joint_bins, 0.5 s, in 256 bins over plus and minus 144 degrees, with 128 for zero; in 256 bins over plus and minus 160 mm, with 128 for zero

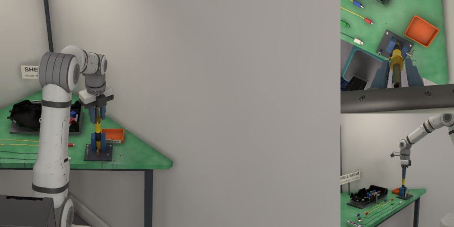R joints 7 21 104 0 54 -44, 560 -57 154, 0 0 -100, 60 -80 0, 29. Torso joints 412. Camera -994 -341 1409, 79 1 -62, 4 -100 3

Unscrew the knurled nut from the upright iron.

128 128 128 128 128 185 66 128
